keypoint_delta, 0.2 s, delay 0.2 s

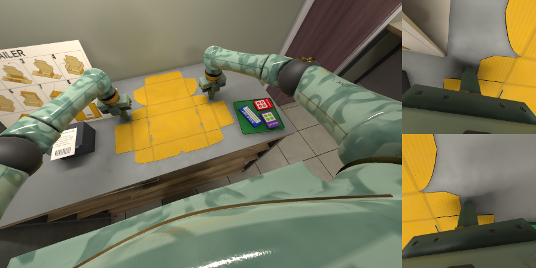R 50 534 495, 0 100 1, 92 0 39, 0. L -342 534 371, 1 100 0, 98 -1 22, 0. Base. Camera 546, 0 88 47, 100 0 0

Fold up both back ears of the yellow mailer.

R491503495496499499504499502 L503504503500499499500499499 B500500500
